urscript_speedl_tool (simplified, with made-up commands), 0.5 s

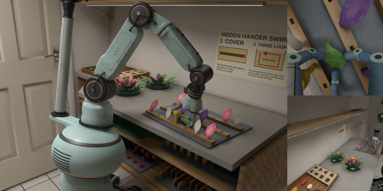R 200 479 1062, -15 95 28, 93 23 -29, 48, tips 0 -32 133, 28 16 133, -28 16 133. Base. Camera 499, 1 32 95, 100 -2 0

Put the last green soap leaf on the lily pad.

speedl(in_tool([0.000, 0.000, 0.004, 0.00, 0.00, 0.00]), a=5)
rq_move(177)
set_thumb([0.000, 0.000, -0.001])
set_index([-0.003, -0.001, -0.002])
set_middle([0.002, 0.000, -0.002])
set_base([0.000, 0.000, 0.000])
